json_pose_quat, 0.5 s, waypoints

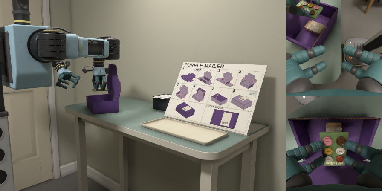R 464 99 907, 0 0 -100, 36 93 0, 37, tips 19 -27 111, 19 27 111, -19 27 111, -19 -27 111. L 372 241 921, 5 -74 -67, -100 -6 0, 30, tips 19 23 109, 19 -23 109, -19 -23 109, -19 23 109. Base. Camera -304 -1105 1126, 66 73 -17, 74 -67 0
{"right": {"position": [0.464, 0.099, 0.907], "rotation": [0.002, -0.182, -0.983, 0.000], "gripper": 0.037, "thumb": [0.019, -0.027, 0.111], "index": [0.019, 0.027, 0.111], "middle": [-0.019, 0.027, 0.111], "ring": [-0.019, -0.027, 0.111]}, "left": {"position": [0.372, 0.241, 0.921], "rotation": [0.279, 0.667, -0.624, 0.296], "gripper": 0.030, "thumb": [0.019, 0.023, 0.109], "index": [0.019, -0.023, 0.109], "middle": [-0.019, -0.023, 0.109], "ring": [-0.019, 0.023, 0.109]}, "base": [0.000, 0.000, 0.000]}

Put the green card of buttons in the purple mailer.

{"right": {"position": [0.465, 0.099, 0.834], "rotation": [0.002, -0.183, -0.983, -0.001], "gripper": 0.023, "thumb": [0.019, -0.016, 0.105], "index": [0.019, 0.010, 0.102], "middle": [-0.019, 0.010, 0.102], "ring": [-0.019, -0.010, 0.102]}, "left": {"position": [0.372, 0.240, 0.921], "gripper": 0.029}}
